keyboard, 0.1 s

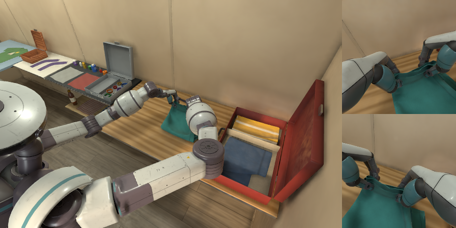R 88 882 1002, -25 94 24, 50 -8 86, 0, tips 21 48 153, 28 68 155, 5 64 153. L -5 879 1054, 34 93 -11, -51 8 -86, 0, tips 22 -52 151, 28 -73 154, 6 -70 153. Base. Camera 1006, -3 67 74, 100 4 0

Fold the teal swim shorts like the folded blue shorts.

R> d5 f10 w7 k1 j1 L> d5 f10 w7 k1
